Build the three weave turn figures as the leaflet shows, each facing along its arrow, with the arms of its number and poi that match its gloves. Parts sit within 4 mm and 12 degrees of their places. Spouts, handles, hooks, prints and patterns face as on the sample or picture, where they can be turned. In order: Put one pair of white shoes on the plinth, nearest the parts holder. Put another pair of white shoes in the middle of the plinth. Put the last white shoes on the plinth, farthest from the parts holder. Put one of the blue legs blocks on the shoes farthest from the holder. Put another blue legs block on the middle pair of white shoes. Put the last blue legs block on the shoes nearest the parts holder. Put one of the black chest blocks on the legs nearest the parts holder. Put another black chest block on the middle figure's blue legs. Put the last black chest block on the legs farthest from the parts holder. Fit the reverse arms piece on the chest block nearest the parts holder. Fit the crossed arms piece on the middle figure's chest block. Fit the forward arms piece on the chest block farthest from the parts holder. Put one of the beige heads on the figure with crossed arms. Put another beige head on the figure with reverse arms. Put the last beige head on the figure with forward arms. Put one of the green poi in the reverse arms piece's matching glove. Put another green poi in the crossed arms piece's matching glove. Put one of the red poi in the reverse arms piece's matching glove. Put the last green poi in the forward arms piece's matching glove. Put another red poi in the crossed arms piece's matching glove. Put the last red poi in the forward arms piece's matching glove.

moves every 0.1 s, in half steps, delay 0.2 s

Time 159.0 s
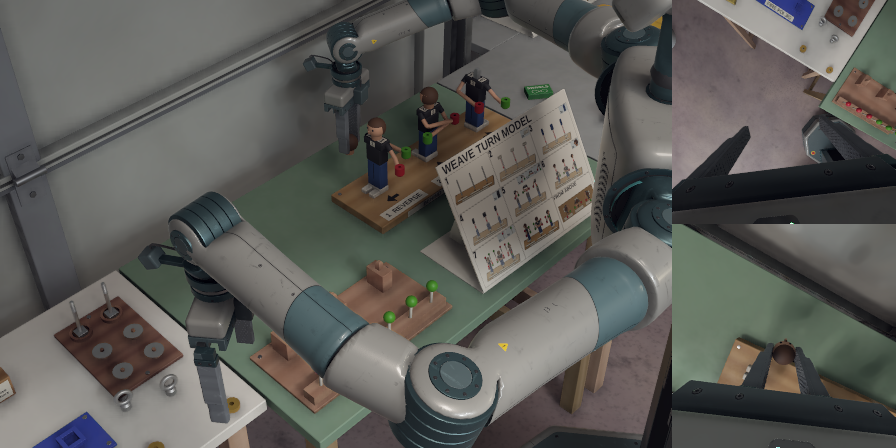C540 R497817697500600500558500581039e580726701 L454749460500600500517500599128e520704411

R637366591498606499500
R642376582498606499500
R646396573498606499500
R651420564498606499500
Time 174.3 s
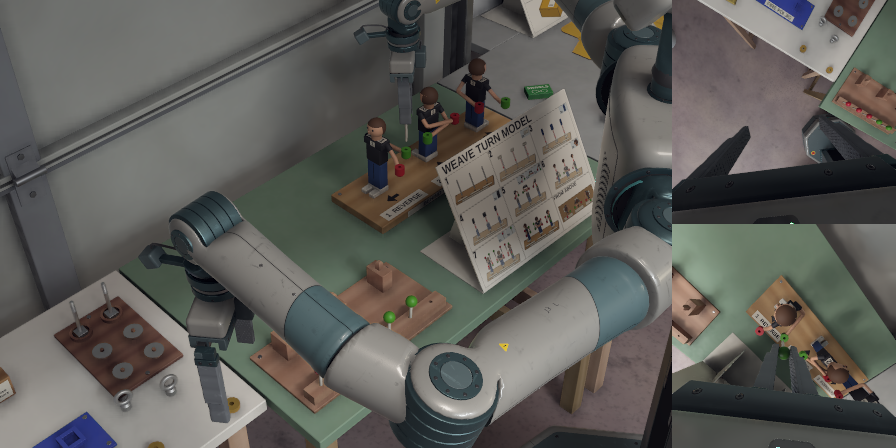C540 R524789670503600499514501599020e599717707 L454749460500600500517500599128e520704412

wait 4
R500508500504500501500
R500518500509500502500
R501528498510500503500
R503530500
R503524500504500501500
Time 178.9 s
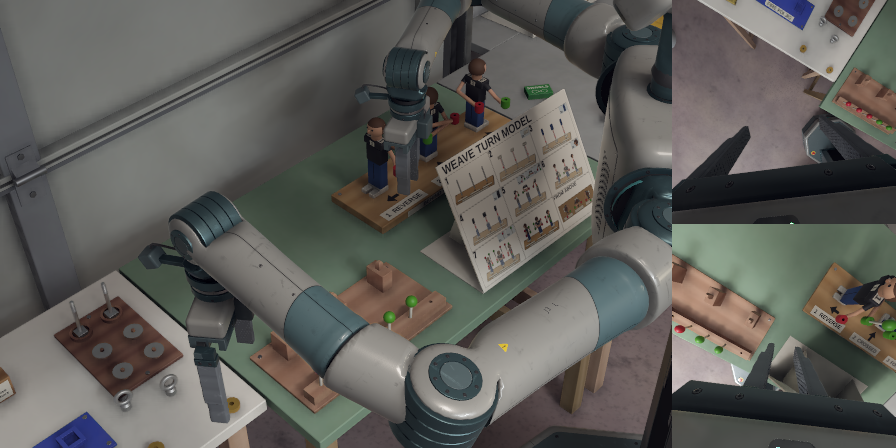C540 R522794610501600502542498591036e554719687 L454750460500600500517500599128e520704412

R498568332498524503500
R499568338498524503500e396566364
R498568361498520503500e419560377
R500564388498516503500
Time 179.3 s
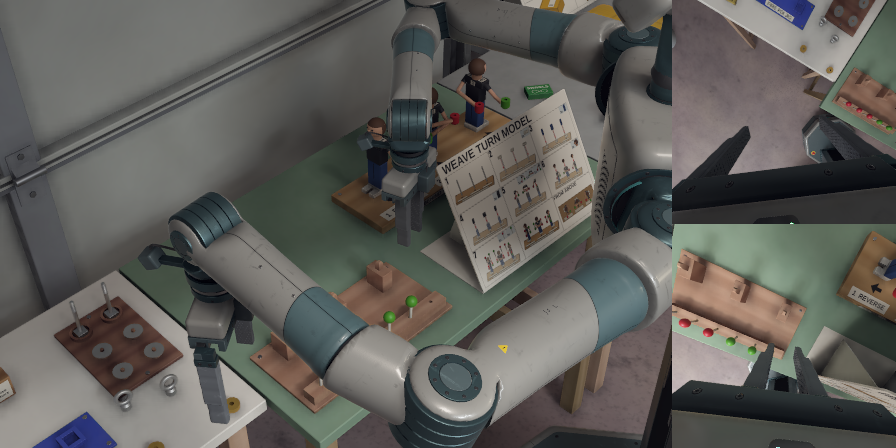C540 R521805583501600501554499584036e534729666 L453749460500600500517500599128e520704412

R501556424499512502500
R502544456
R503528480
R502516494
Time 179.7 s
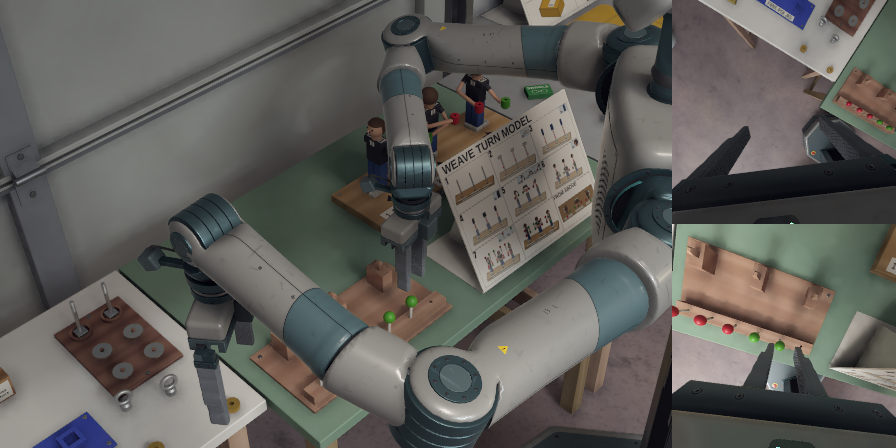C540 R521814568500600501561499580036e526736652 L453750460500600500517500599128e520704412

hold
hold
R502500501
hold
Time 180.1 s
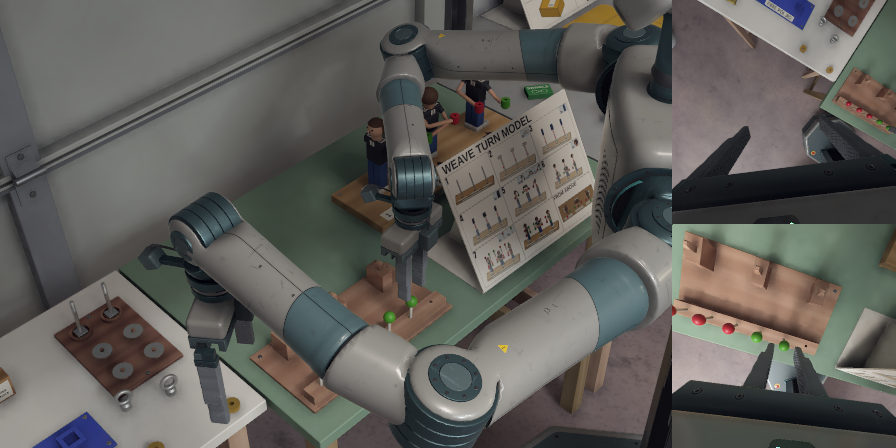C540 R521816567500600501561500579036e526738651 L454749460500600500517500599128e520704412

hold
hold
hold
R502498504
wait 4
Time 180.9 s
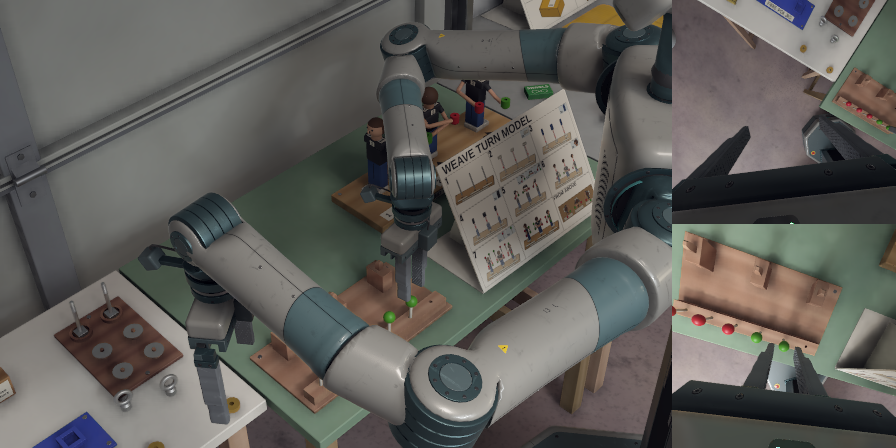C540 R521816568500600501561500579036e526738651 L453750460500600500517500599128e520704412

R503514502497500500500
R503528502
R505542504
R503544502
R504540501
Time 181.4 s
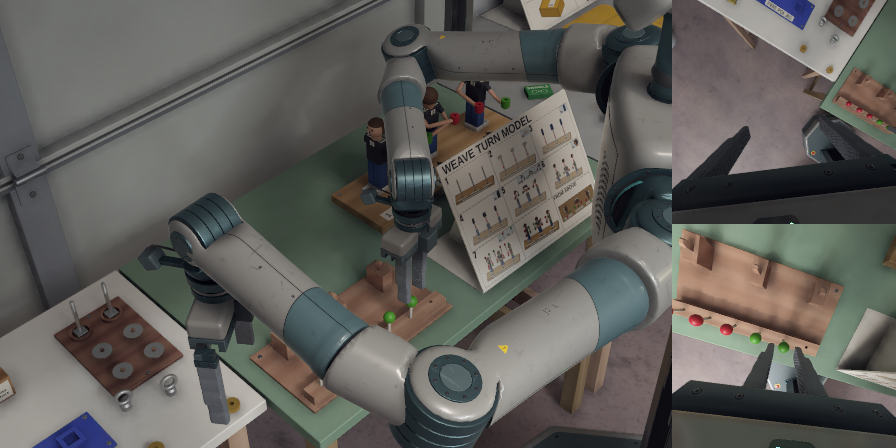C540 R521820568500600500561500579036e527741652 L454750460500600500517500599128e520704412

R502530501
hold
R502508501
hold
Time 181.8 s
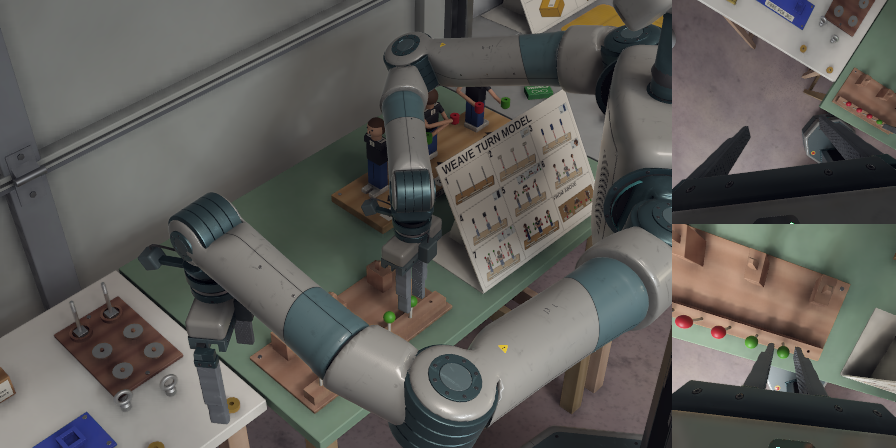C540 R521825568500600499561500579036e528744652 L453750460500600500517500599128e520704412

R502500501500500500476
hold
hold
hold
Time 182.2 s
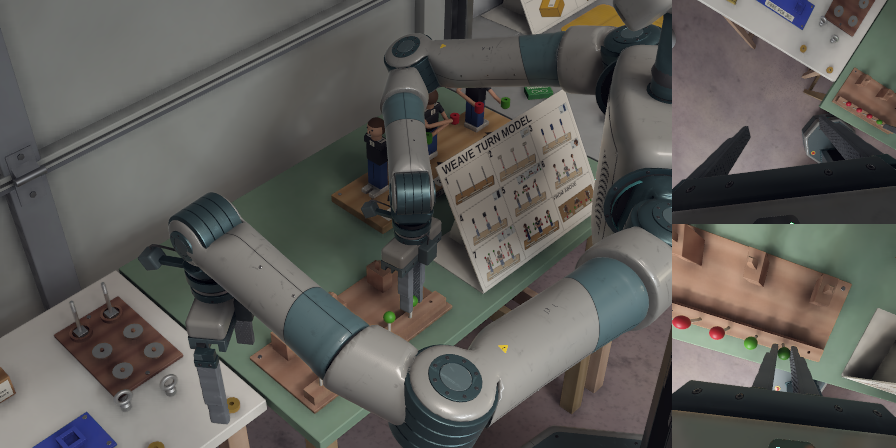C540 R521826568500600499561500579021e528745652 L454749460500600500517500599128e520704412

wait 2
R502494501
R502488501
R503472500
R503452502e493468502
R503426505e491448508
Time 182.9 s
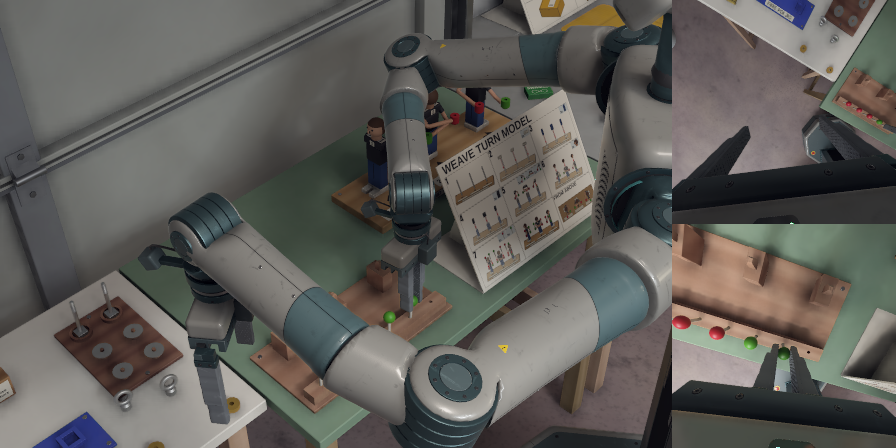C540 R521825568500600500561500579020e528744652 L453750460500600500517500599128e520704412

R504404514
R507388533
R512378558
R516372592
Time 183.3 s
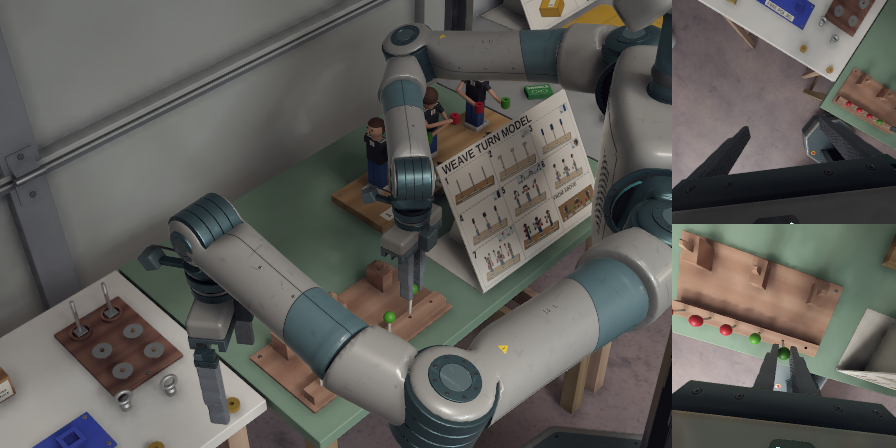C540 R521814569500600499561501579020e527735654 L453750460500600500517500599128e520704412

R521372621501500498500e571406613
R523372644e594404626 Le496502505
R526374656
R527380662503500500500
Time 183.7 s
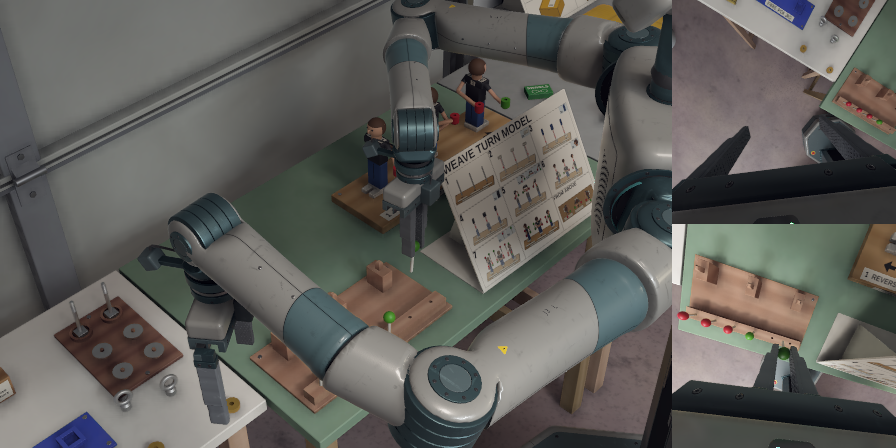C540 R523794583500600499561501579020e537721670 L453750460500600500517500599128e520704412

R528394663
R528424663
R526454664e653488597
R526488664504500498500e652504585
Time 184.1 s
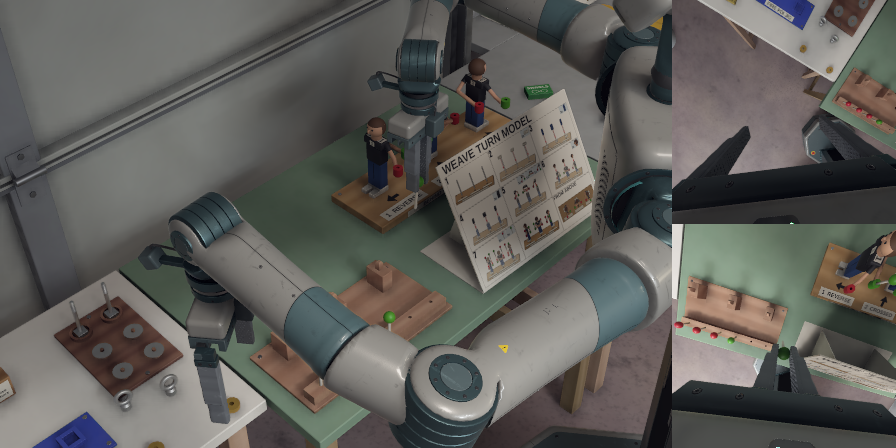C540 R526778604499600500561501579020e552712685 L454749460500600500517500599128e520704412

R526512664e649514570
R527530665
R526536664
R526540664
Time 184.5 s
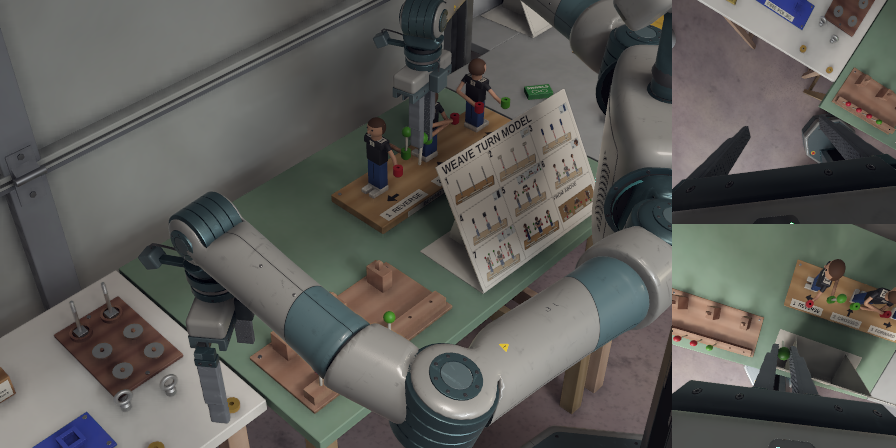C540 R530774633500600500561500580020e583712702 L454749460500600500517500599128e520704412

R527542662
R527542659503500500500
R526542651
R522540630
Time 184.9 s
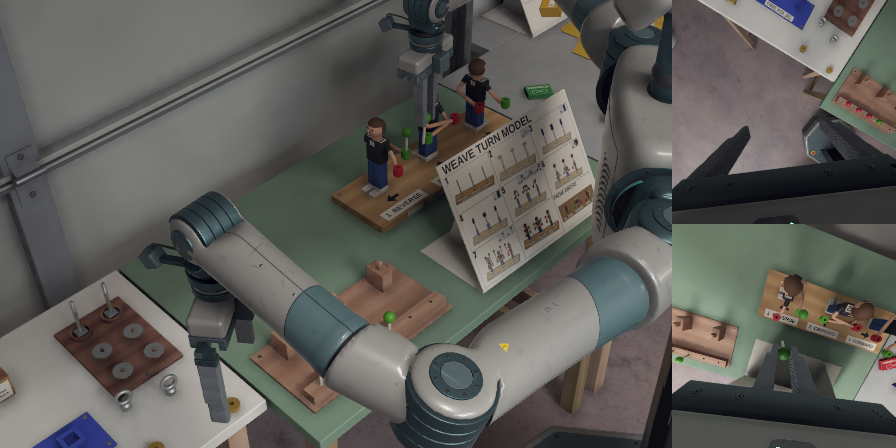C540 R534781658501600501561499579020e605717708 L454749460500600500517500599128e520704412

R516538605504500501500
R512532571
R508526542
R505516519
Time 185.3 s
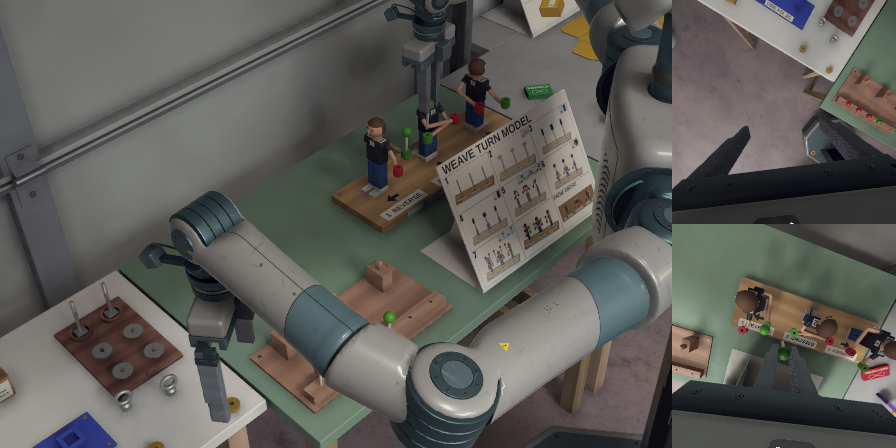C540 R537787678501600501561498579020e616718709 L454749460500600500517500599128e520704412

R502508507
hold
hold
hold
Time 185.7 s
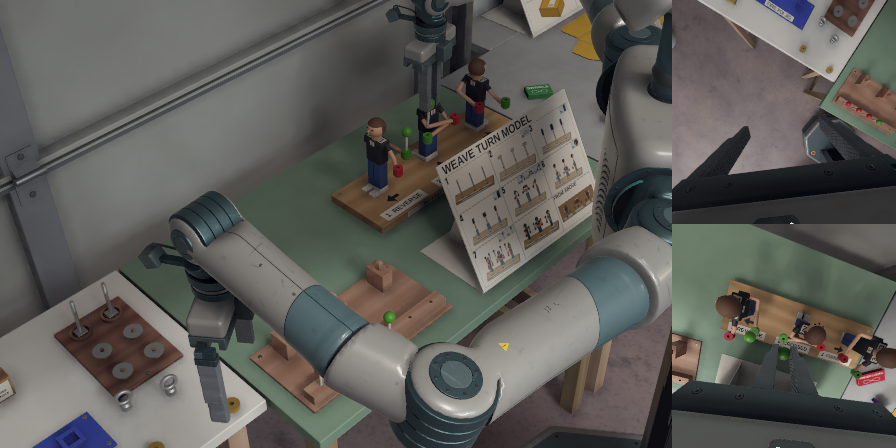C540 R537790682500600503561498580020e617719709 L454749460500600500517500599128e520704412

hold
hold
R502498497
R502498494
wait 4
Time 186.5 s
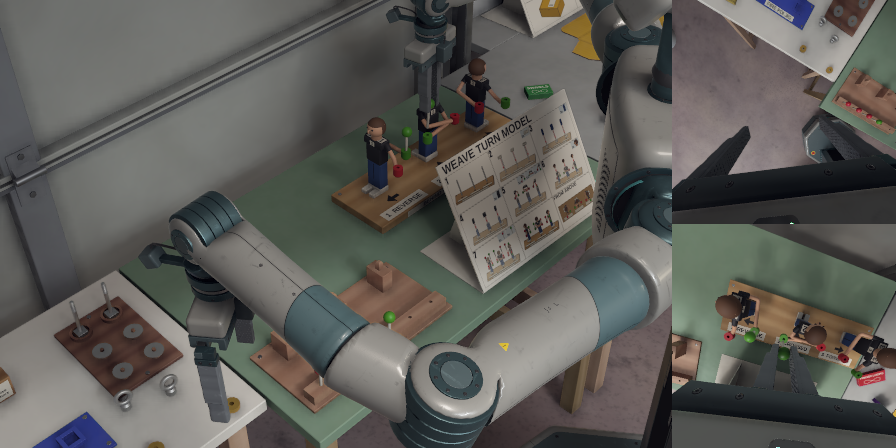C540 R537790682500600503561498579020e617719709 L454749460500600500517500599128e520704412

R503498500
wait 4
R500510503501500496500
R499520504500500490500
R499526504
R499524502
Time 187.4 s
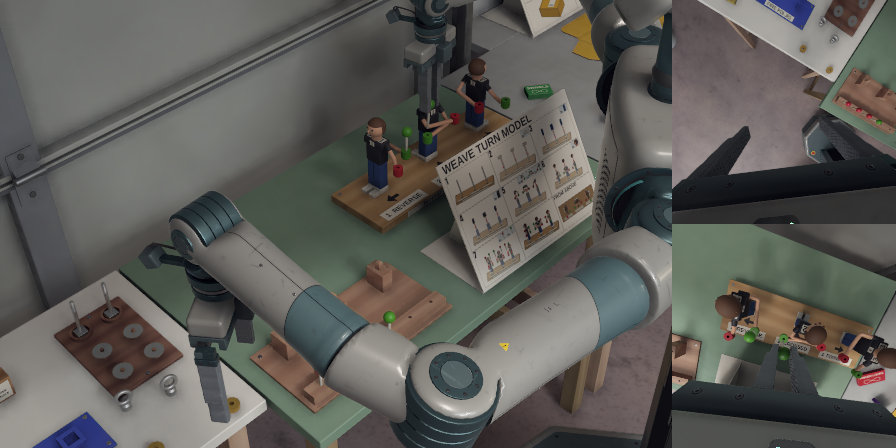C540 R537791682502600503561497579020e616719709 L454749460500600500517500599128e520704412

R500520500
R503518500
R503520500e492498501
R503522500
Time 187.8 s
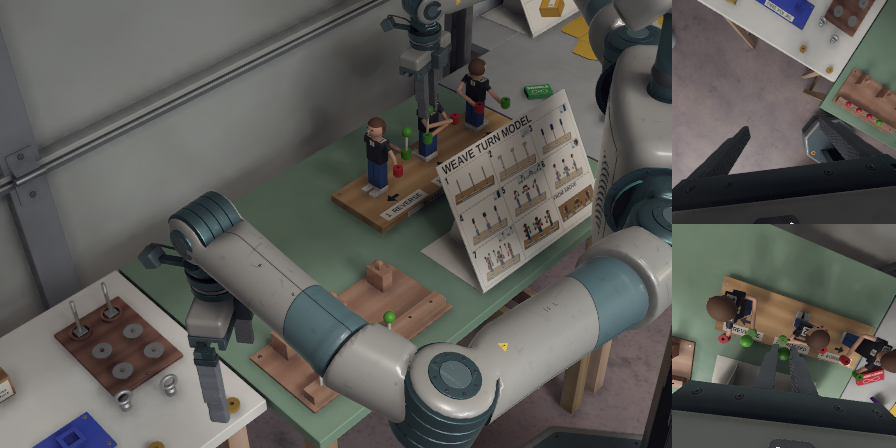C540 R537795683505600503560495579020e614720709 L453749460500600500517500599128e520704412

R500520500
R500516500
hold
hold
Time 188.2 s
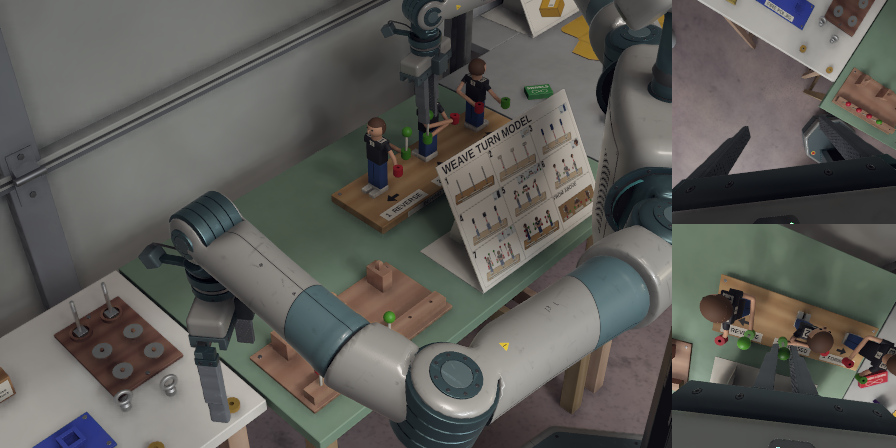C540 R537799683505600503561495579020e613720709 L454749460500600500517500599128e520704412

hold
hold
R501498498500500500513
hold
hold
